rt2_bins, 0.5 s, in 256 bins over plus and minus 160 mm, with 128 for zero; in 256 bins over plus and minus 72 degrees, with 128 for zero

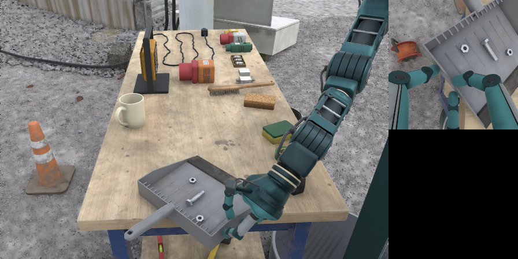R 84 683 33, 52 21 -83, 41 -91 3, 37, tips 0 -35 152, 6 4 142, -33 19 153. Camera -202 1105 598, 57 -61 -55, -73 -68 -1

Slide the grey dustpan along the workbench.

0 135 119 128 128 128 131 194 128 128 128 128 128 128 129 128 128
